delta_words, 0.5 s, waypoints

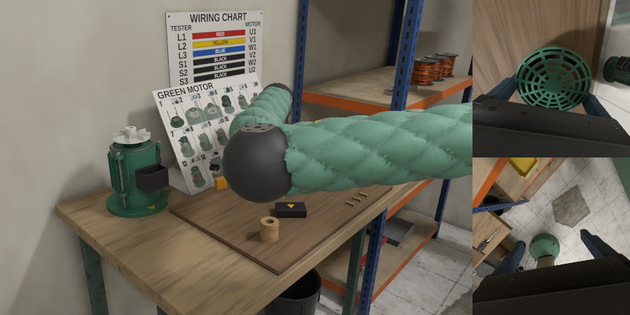R 900 163 1299, 0 100 0, 96 0 29, 110. L 110 456 1019, 0 100 0, -47 0 88, 110. Base. Camera 1296, 0 38 93, 100 0 0

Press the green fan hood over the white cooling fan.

R right 0 L left 1 down 1 near 1 tipaway 0 close 11
